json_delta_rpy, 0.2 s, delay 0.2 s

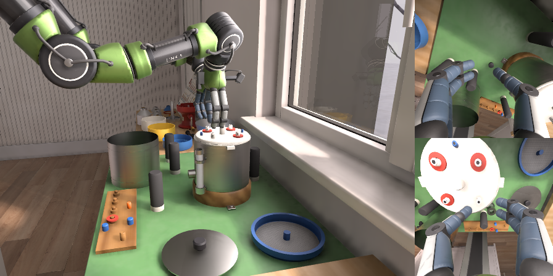R 625 -49 251, 0 -2 -100, 12 -99 2, 42, tips 0 -30 146, 12 29 147, -12 29 147. L 657 210 203, 0 0 -100, 44 -90 1, 33, tips 0 25 146, 12 -25 146, -12 -25 147. Base. Camera 450 -850 452, 18 94 -29, 98 -19 -1

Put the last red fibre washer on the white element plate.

{"right": {"position": {"x": -42.7, "y": -9.6, "z": -17.7}, "rotation": {"roll": 0.3, "pitch": 0.1, "yaw": 3.2}}}
